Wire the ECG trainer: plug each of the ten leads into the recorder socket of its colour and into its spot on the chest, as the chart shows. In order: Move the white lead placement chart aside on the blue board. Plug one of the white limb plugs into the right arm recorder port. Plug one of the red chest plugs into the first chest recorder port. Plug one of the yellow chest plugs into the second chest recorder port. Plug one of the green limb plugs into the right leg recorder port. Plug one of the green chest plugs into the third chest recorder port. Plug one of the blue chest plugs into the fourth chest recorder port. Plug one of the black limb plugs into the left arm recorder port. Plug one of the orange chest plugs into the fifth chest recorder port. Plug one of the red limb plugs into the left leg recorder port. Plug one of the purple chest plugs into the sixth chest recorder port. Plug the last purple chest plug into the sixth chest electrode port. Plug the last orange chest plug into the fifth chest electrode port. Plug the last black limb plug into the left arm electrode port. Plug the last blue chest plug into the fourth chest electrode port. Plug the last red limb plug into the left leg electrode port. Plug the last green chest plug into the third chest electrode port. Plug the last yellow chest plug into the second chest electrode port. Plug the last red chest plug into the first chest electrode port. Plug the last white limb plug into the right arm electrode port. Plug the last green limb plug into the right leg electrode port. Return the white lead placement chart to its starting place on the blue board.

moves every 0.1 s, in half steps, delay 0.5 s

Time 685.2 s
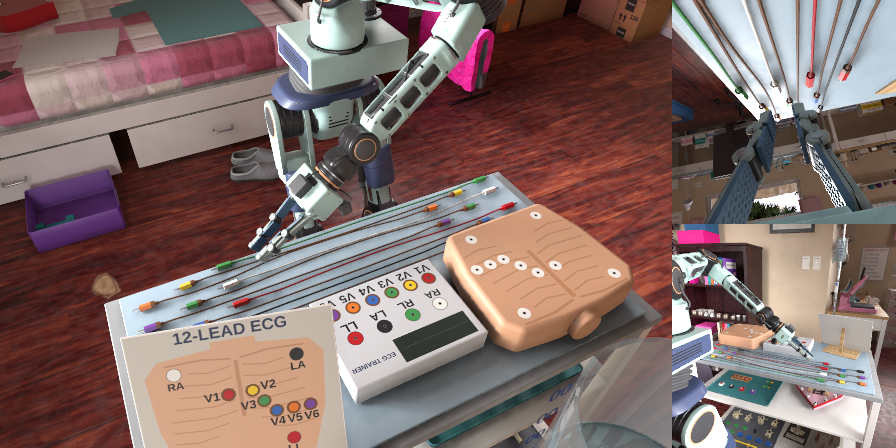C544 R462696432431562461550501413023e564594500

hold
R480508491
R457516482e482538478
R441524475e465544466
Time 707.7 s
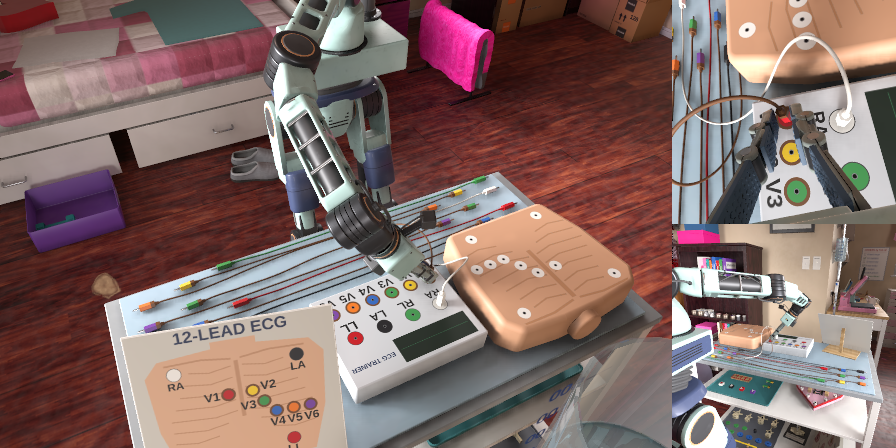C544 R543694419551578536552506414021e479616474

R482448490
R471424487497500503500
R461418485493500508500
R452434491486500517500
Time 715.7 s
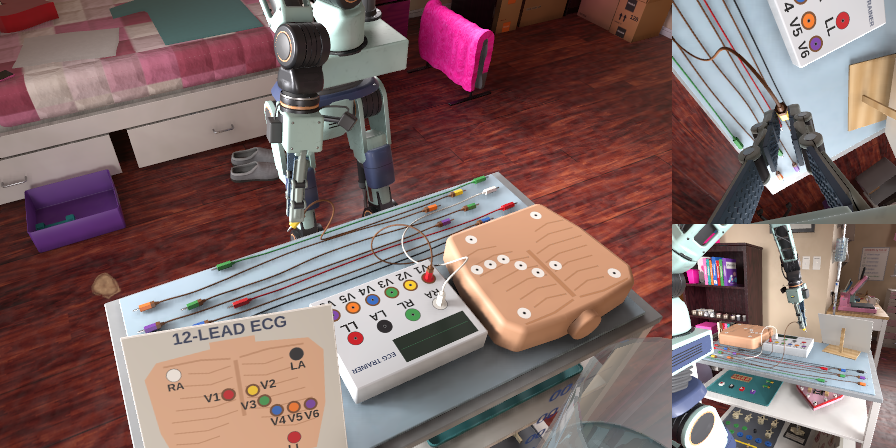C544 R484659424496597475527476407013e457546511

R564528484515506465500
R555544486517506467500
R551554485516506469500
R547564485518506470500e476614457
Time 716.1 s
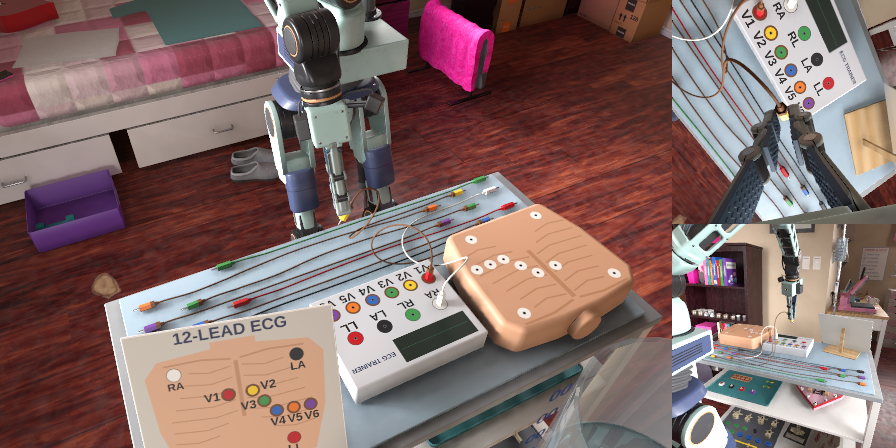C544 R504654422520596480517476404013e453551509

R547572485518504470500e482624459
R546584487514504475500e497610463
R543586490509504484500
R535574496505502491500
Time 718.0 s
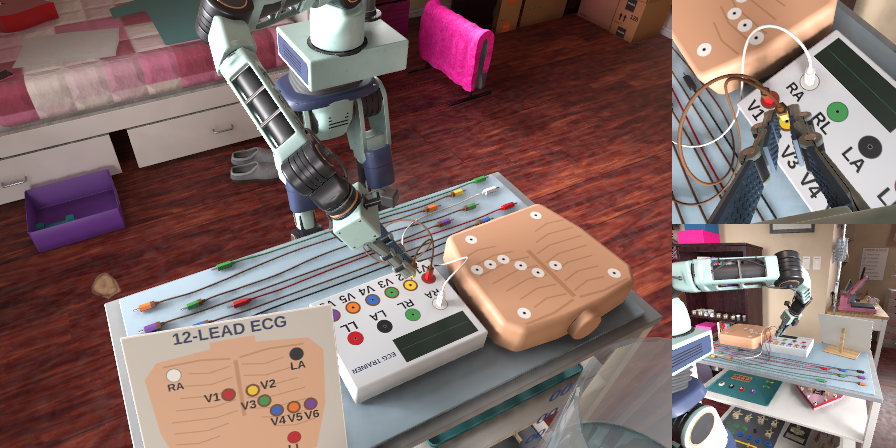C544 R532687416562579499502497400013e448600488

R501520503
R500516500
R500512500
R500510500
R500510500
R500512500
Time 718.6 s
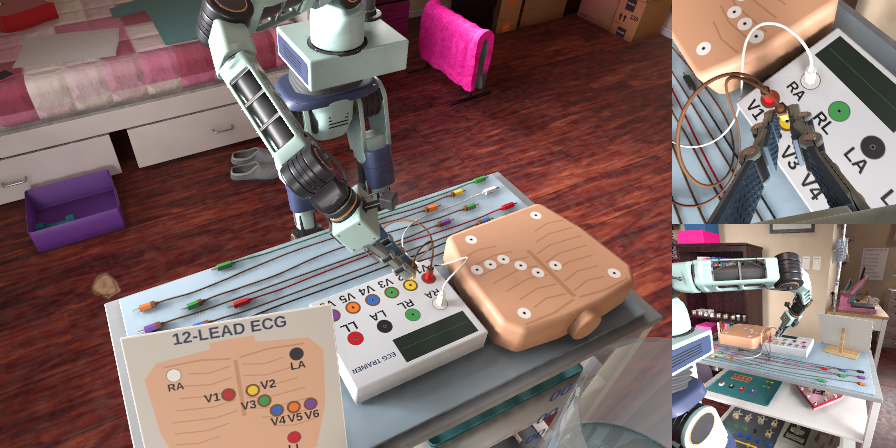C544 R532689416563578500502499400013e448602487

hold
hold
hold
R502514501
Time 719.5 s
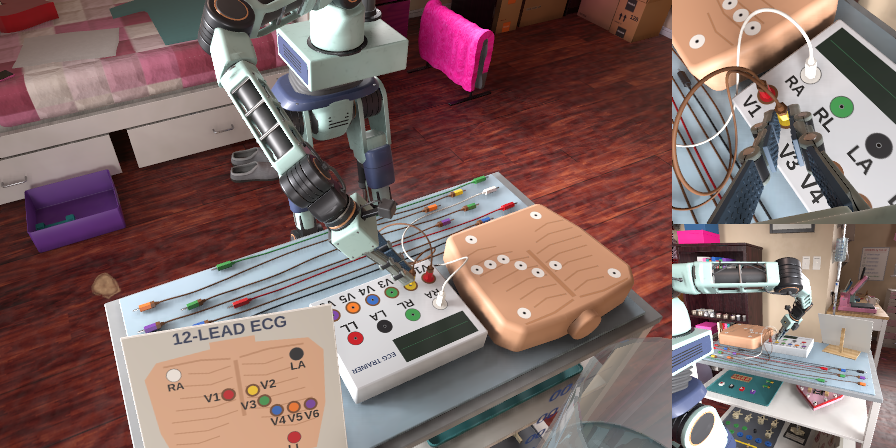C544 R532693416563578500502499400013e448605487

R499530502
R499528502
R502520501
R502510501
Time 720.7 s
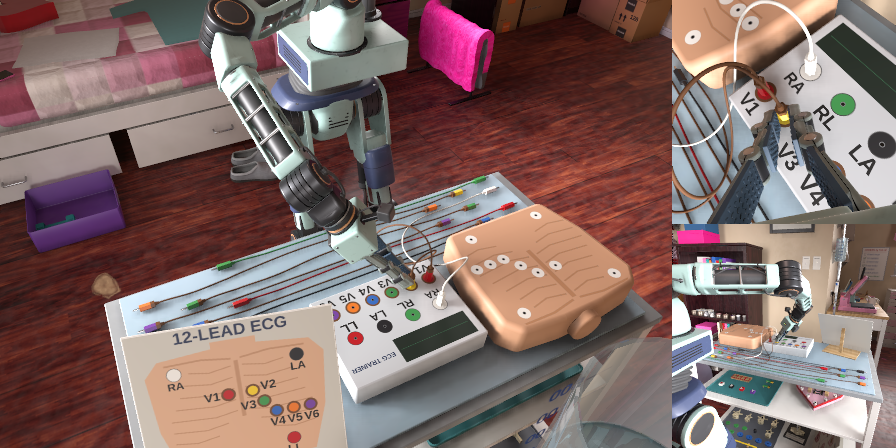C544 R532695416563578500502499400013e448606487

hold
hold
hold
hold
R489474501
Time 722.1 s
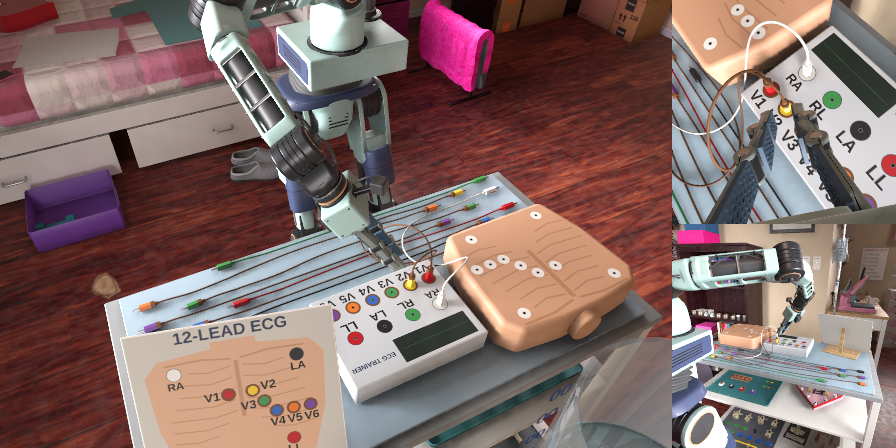C544 R525680417558581498502496400021e445593491

R452502520489496536500e539432516
R449504522488496538500e548432513
R449504522488494538500e555438511
R448506524490494537500
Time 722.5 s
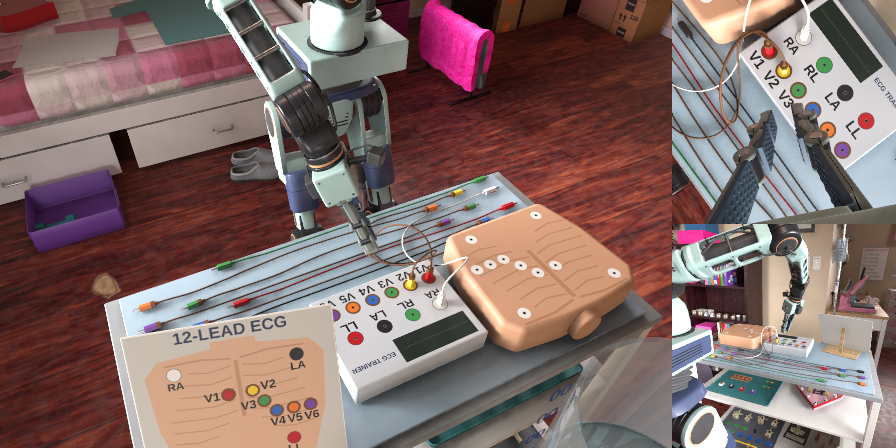C544 R513675421537592490507487401021e446574497

R448508525490496537500
R447510527492496537500
R445512527494494538500
R445516527496494539500
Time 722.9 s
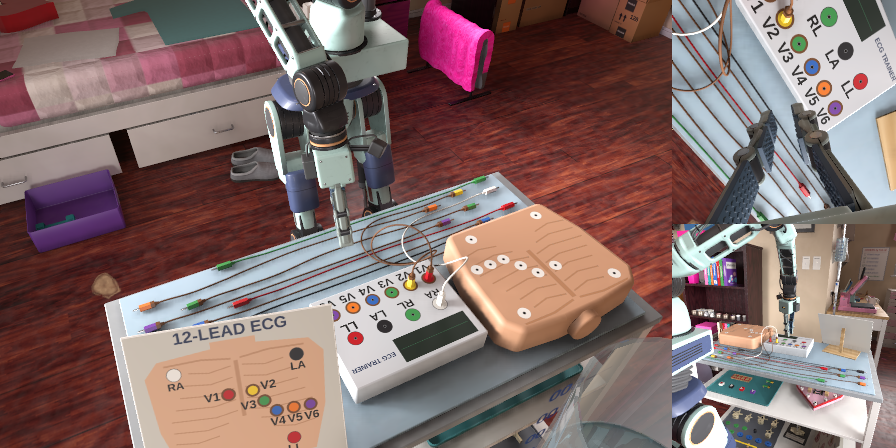C544 R502675426512598481515479403021e455559501

R443518528496496539500
R444518531496496539500
R442520532498496539500e526522470
R442524532500496540500
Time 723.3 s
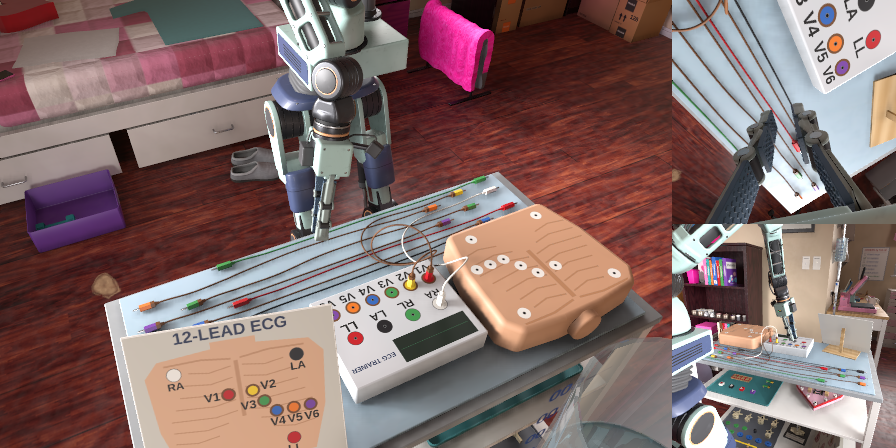C544 R491677431486595474525478406021e467548502

R440528531500496540500
R443532528501496538500
R442550526499496535500
R441568519499496529500
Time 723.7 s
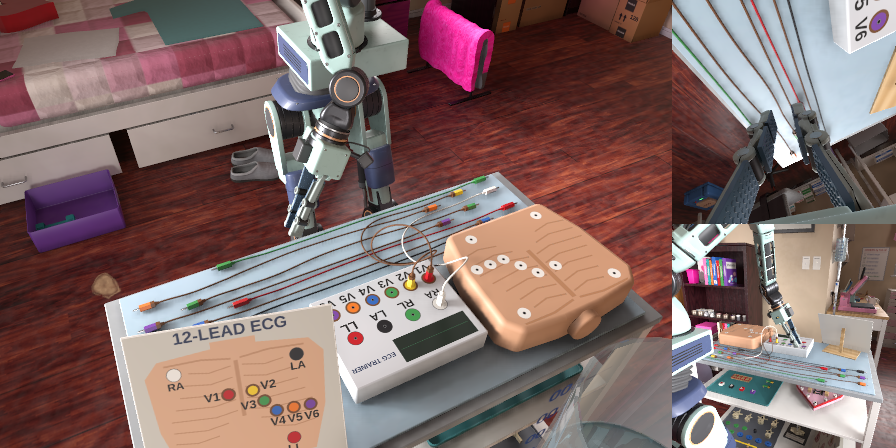C544 R478681437461587469535483408021e477547499

R458572508500498519500
R477560501
R490534499
R498510499
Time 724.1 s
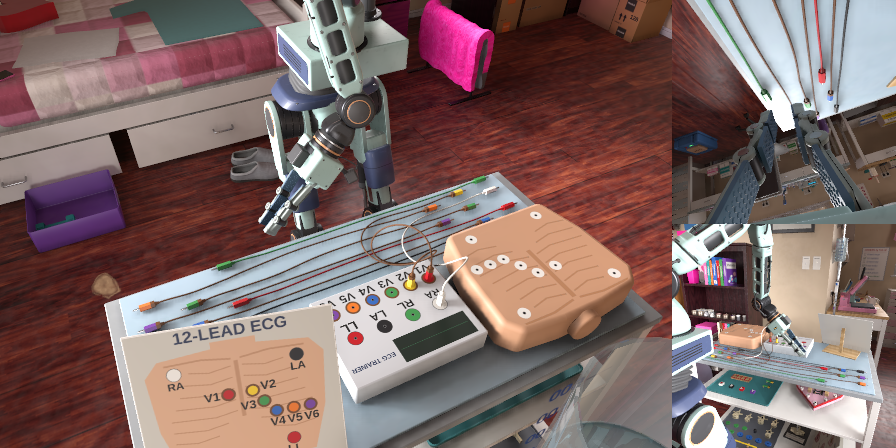C544 R465687444438572467541494409021e482556491

hold
hold
R482506492
R462512482
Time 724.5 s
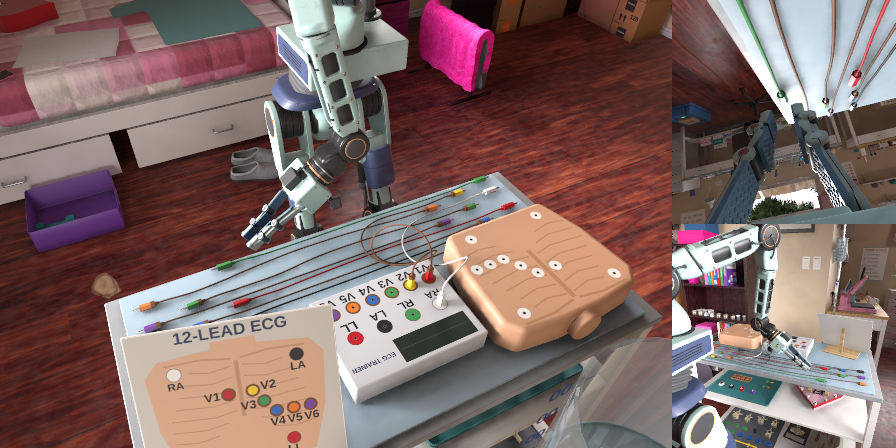C544 R456700446429561466544500410021e484573480

R445522474
R443528474
R462530482
R482530492
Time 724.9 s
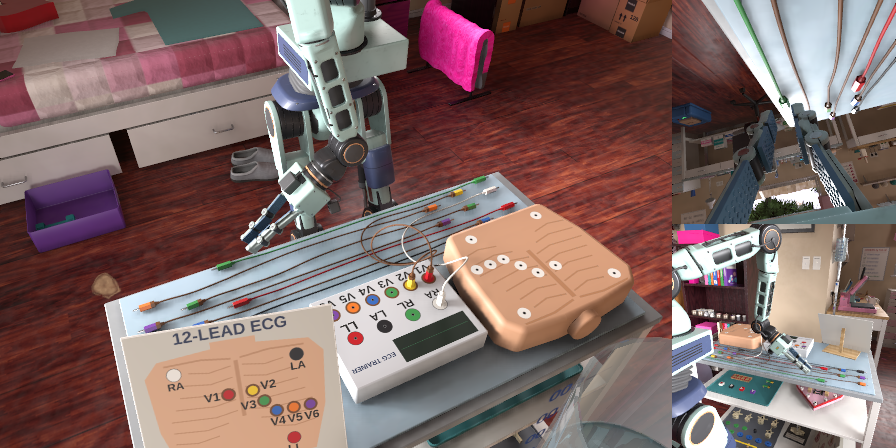C544 R455702446429562466544500410021e483574480

R495518496
hold
hold
R500502500500500500479
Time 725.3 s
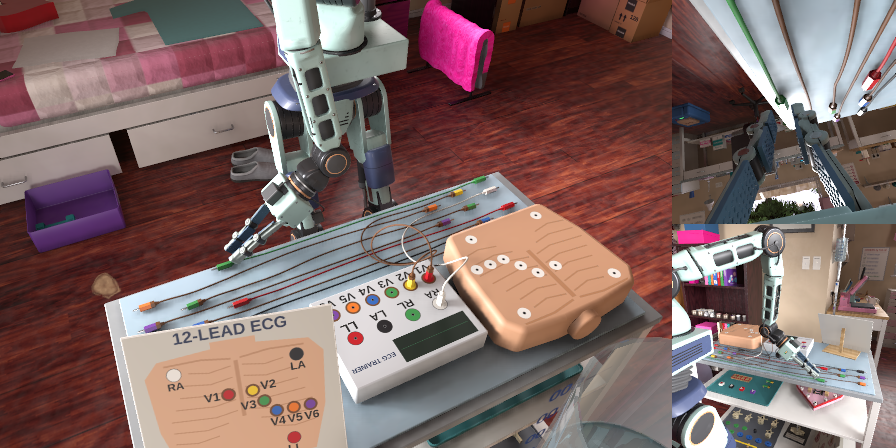C544 R445706441429562466543500410021e478577479

hold
hold
R501502498
hold
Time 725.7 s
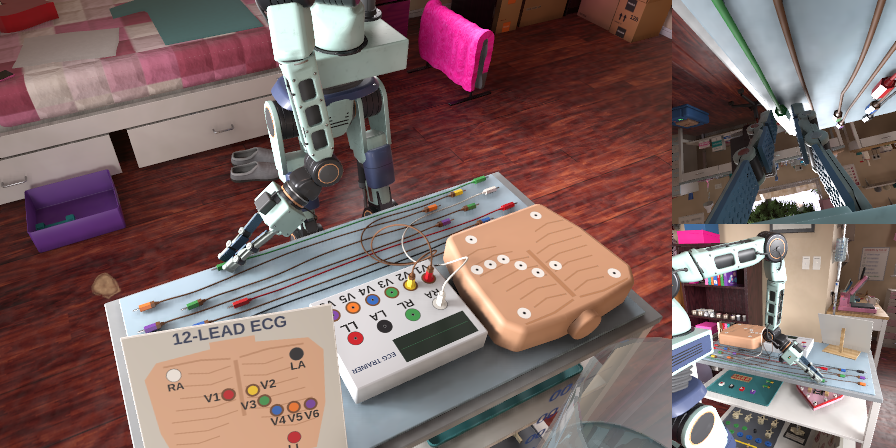C544 R443710440429562466544500410021e477581478

hold
hold
hold
R504474499502502494500
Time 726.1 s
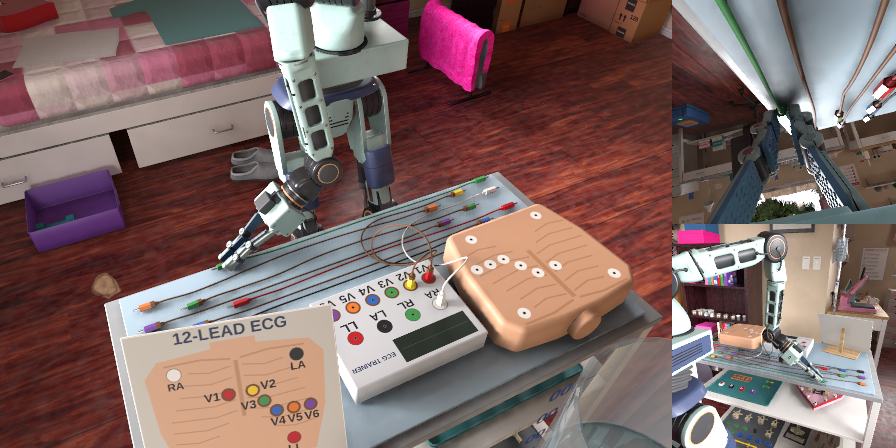C544 R443710440429562466543500410013e477581478

R508446501504504487500e483430533
R516418503505506478500e479398554
R525404502504506474500e485386569
R542408494503508470500e492394571
R557422485505508466500
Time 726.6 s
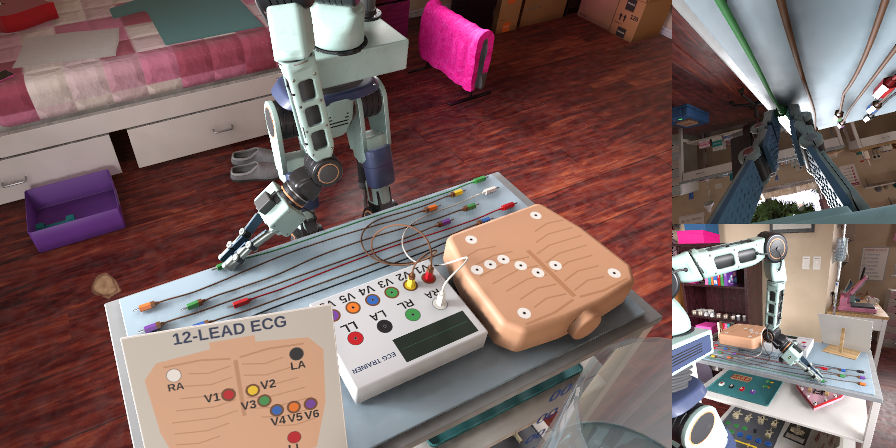C544 R443710440429562466543500410013e477581478

R570440476503506463500
R581452471501506463500
R585458470501508463500
R586462468501508463500
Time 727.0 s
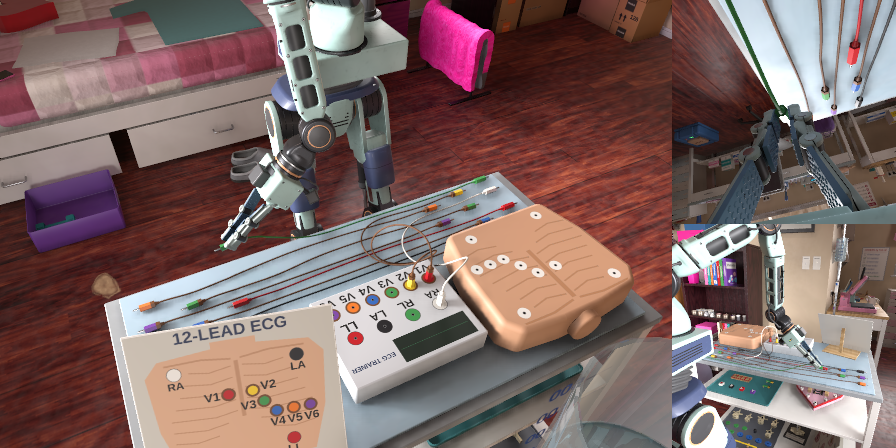C544 R447692440439574471539496408013e474562489

R586464468501506463500e466496523
R585464470502506461500
R583464470502506461500
R581468469501506463500
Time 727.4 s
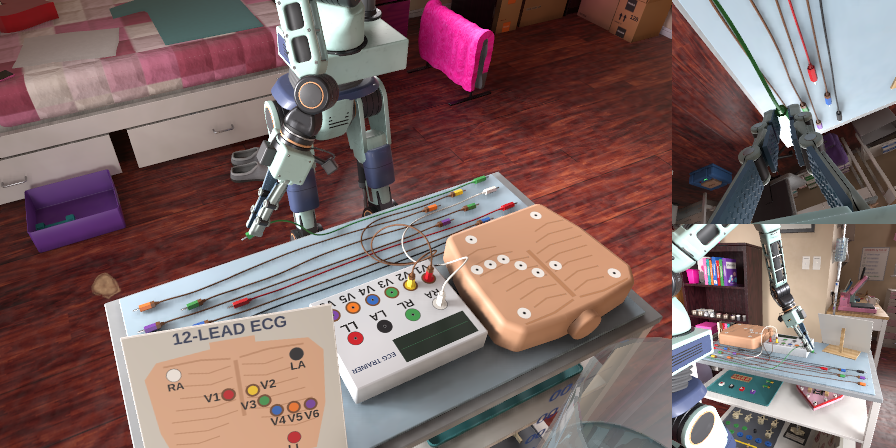C544 R463679435460588475532488406013e473547501

R582472467501508463500
R578478466503508463500
R575482463506508462500
R571490462508506463500
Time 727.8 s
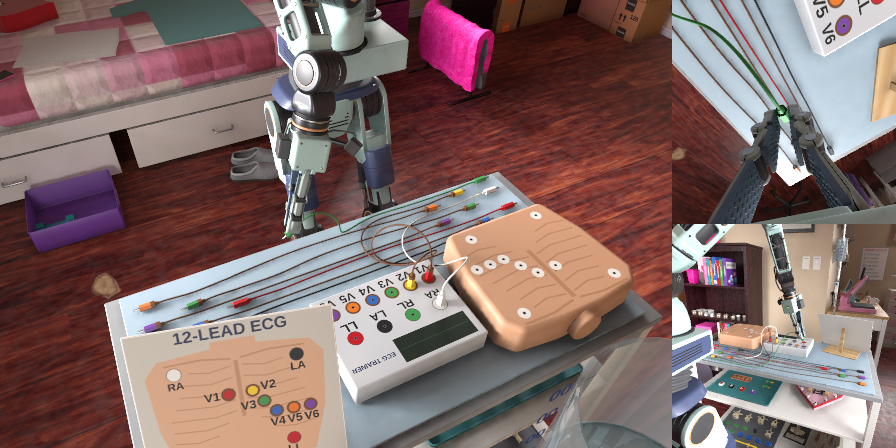C544 R482671429484596478522481404013e468546505

R567500460510506463500
R564508457511508464500
R556518455513508466500e477592455
R553526452513508466500e478614451
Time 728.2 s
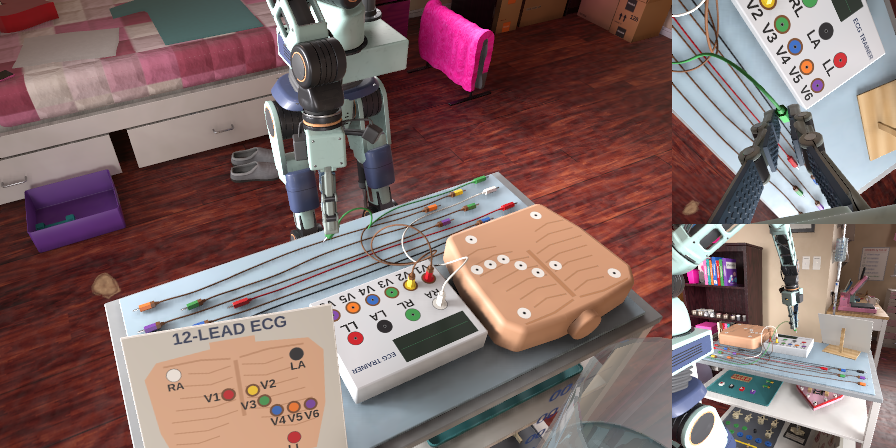C544 R499665421510598480511479403013e461550504

R549534451515508467500e489628448
R547544450516506469500e509628452
R549562457515506473500e525628455
R550578468511506478500e535612463
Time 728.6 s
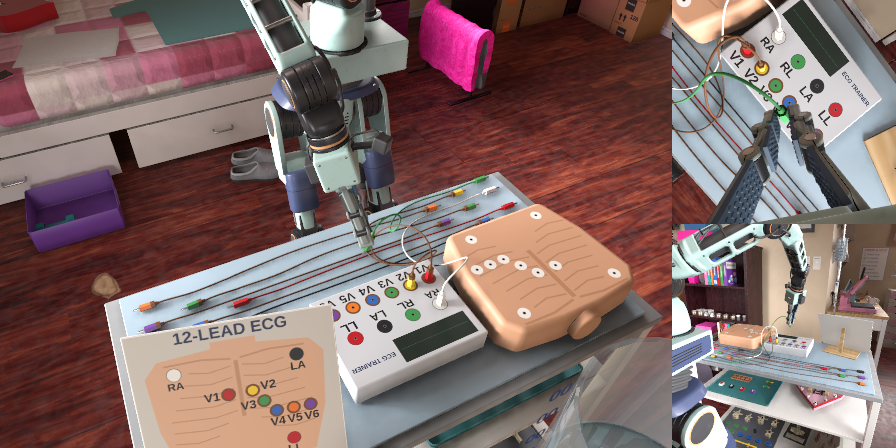C544 R514665412535593487501486401013e455564496

R538572480504504489500e528578477
R524556491
R511528497
hold
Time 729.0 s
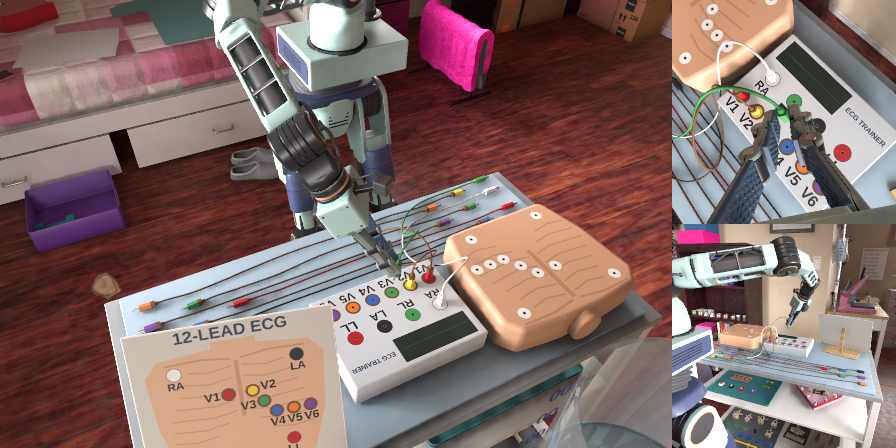C544 R525673402555583497495499400013e454591485

R498500499500500500500
hold
hold
R501508503502500501500
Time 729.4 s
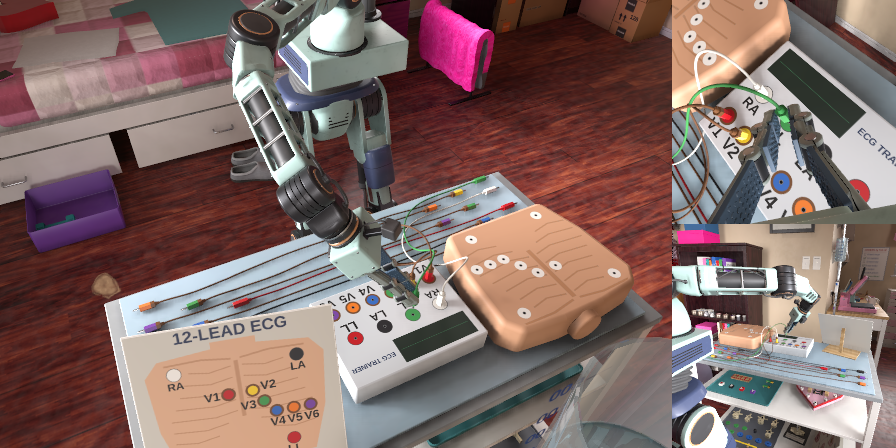C544 R532687398562579498493503400013e460609480

R499514502
R500516500
R500514500
R502512501
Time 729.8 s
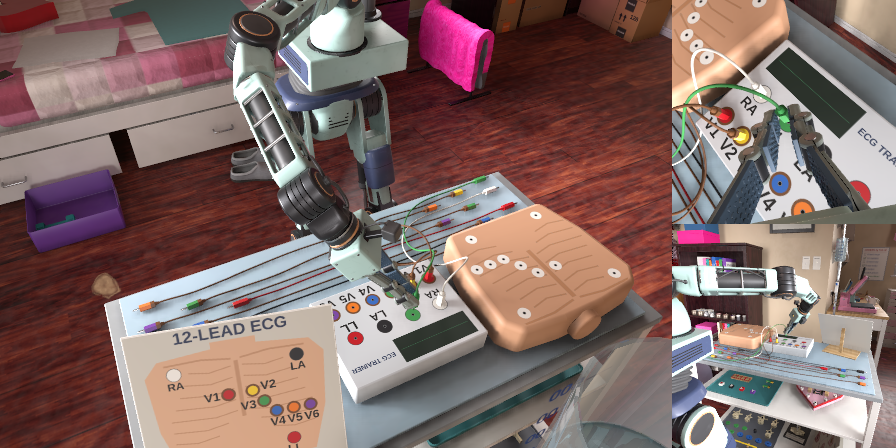C544 R532688398562579498493503400013e460610480

R500510500
R500510500
R500510500
hold
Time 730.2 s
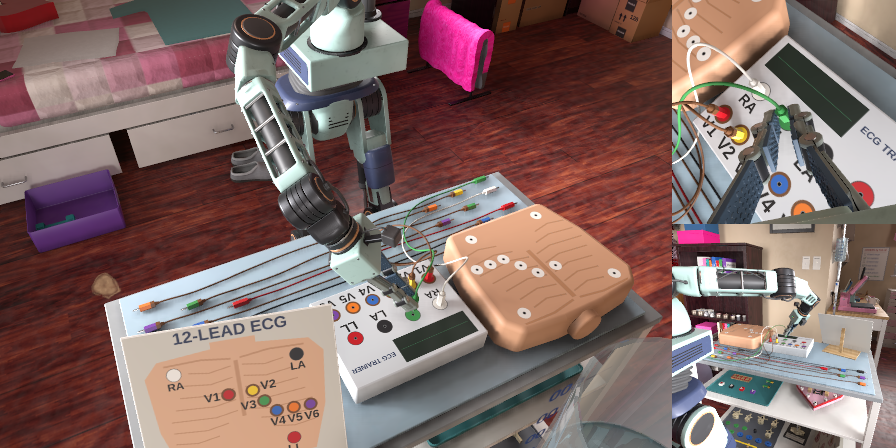C544 R532690398561579499493504400013e461611480

hold
R499514502
R499522502
R499528502
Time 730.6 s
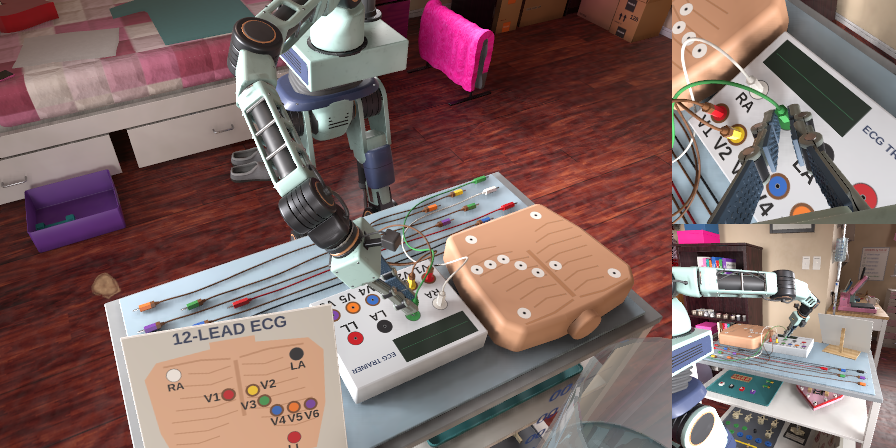C544 R532692398562579498493504400013e461613479

R497530501502500501500
R499534502
R499536502
hold
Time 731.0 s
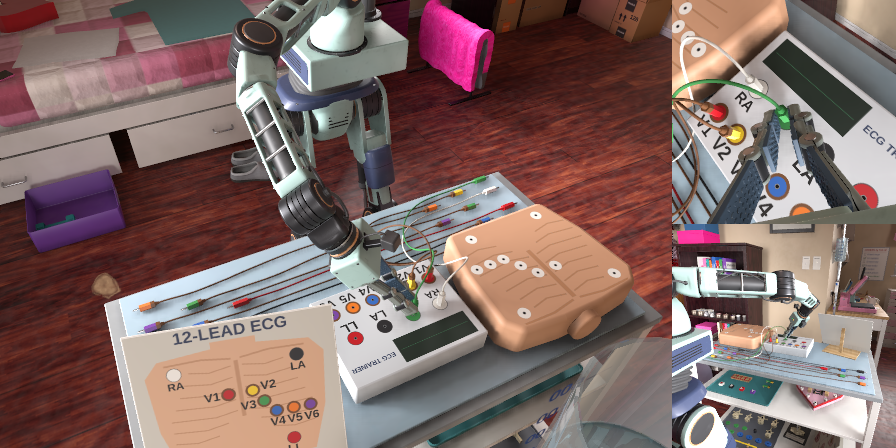C544 R532693398562579498493503400013e461613479

hold
R499518502
R501510503
R501502503
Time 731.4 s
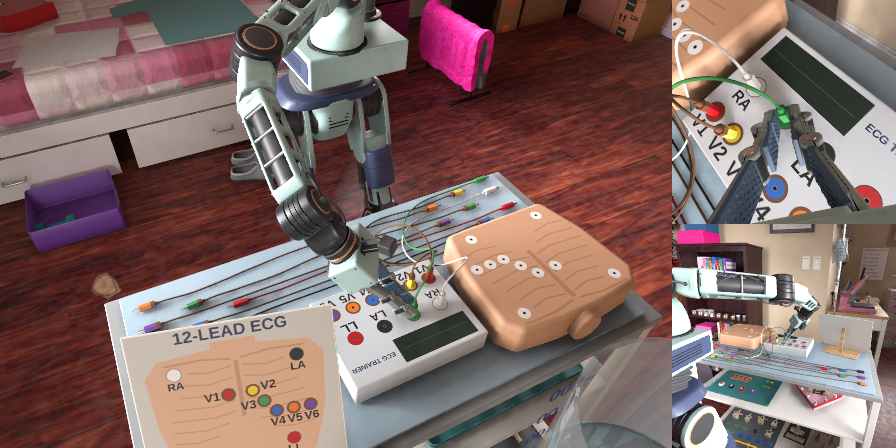C544 R532695398564577498493504400013e461616479

R501498503
R501496503
hold
hold
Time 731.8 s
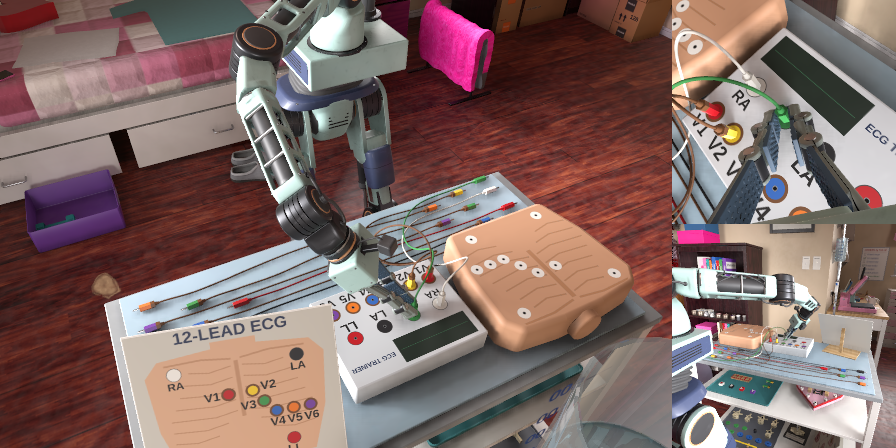C544 R532695398563577498493503400013e461616480

R501496503502498501510
R501496503502498501508
R500498500500500500500
hold
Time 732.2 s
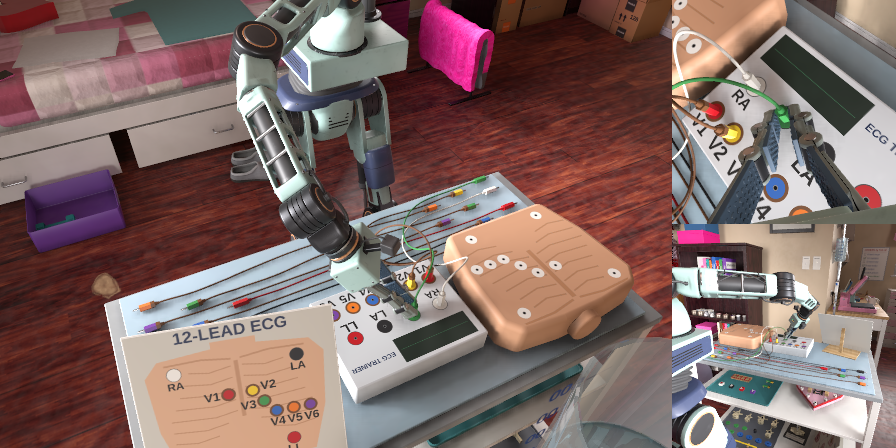C544 R532695398562579498493504400013e461614479

hold
hold
hold
R492474499
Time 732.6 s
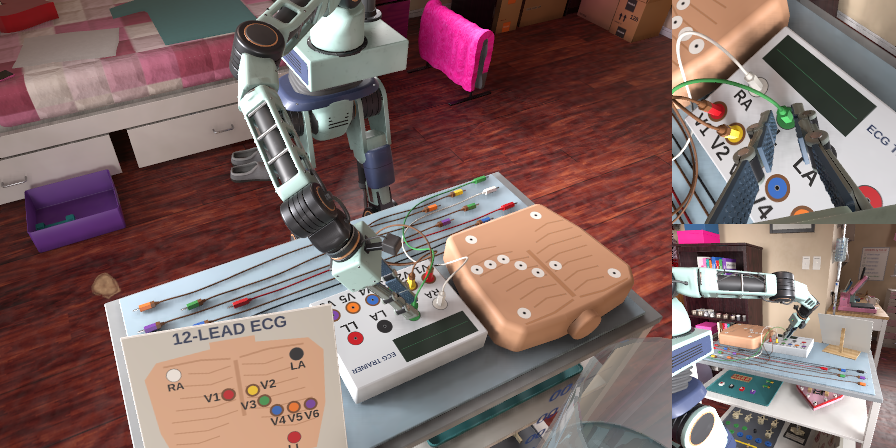C544 R532694399561579499493504400021e462614479

R481446500
R465422504499498504500
R454418506496498511500
R444434510491496520500
R439460512487492529500
